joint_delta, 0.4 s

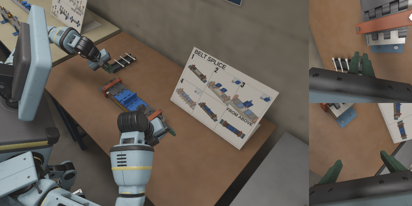R joints 118 58 -62 118 -106 100 -26, 532 -294 1040, 49 -4 -87, 86 -16 49, 100. L joints 134 58 -94 119 -104 78 -36, 540 253 972, 47 -5 -88, -87 15 -47, 9. Torso joints 356. Base. Camera 292 -673 1789, 32 56 -76, 87 -49 0

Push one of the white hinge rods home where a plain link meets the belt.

R499500499500499499500500 L518474538596612458316491 B500500500
